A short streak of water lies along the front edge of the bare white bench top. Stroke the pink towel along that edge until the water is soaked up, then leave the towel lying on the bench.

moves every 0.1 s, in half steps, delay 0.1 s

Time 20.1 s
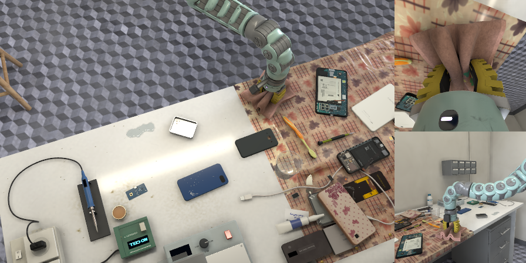C565 R558777415500600500430500571030e531722445

R498504504500500500490
R498504504500500500490
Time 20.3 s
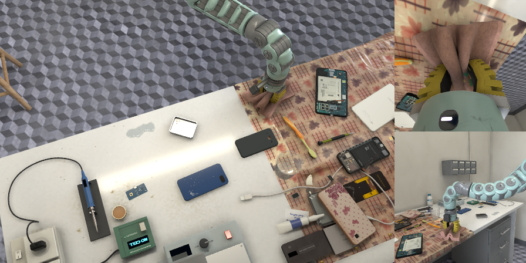C565 R558777415500600500430500571023e531722446

R498504502500500500490
R498504502500500500490
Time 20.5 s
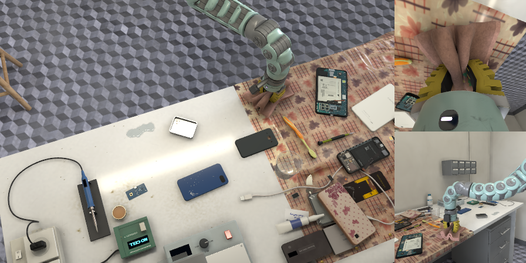C565 R558777415500600500430501571018e531722446

R498504502502500500491
R500504502502500500493
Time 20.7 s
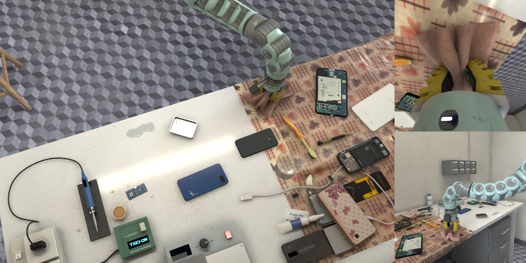C565 R558777415500600500430500571015e531722446

R500504502500502500494
R498504502500502500494
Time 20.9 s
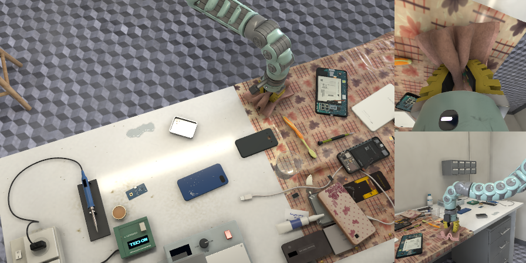C565 R558777415500600500430500571014e531722446

R498504502500500500495
R498504502500500500495
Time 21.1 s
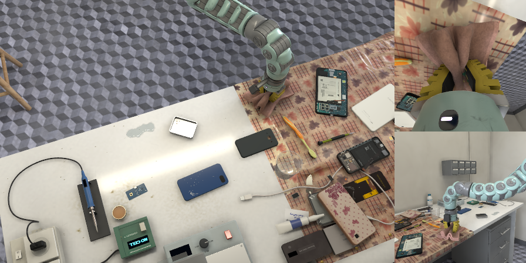C565 R558777415501600500430500571013e531722446

hold
R498500502
